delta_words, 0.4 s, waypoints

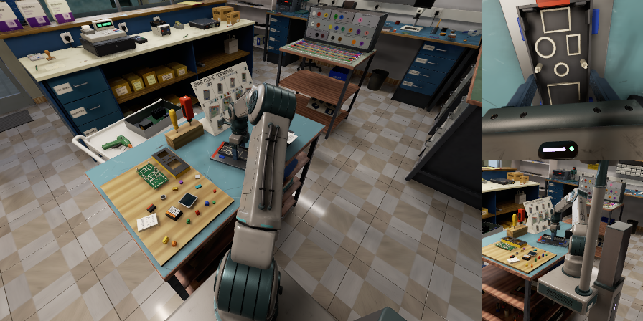R -9 660 725, 0 100 0, 40 0 91, 79. Base. Camera 703, 0 70 71, 100 0 0

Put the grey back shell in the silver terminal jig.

R down 9 tipaway 0 close 10 B500500500
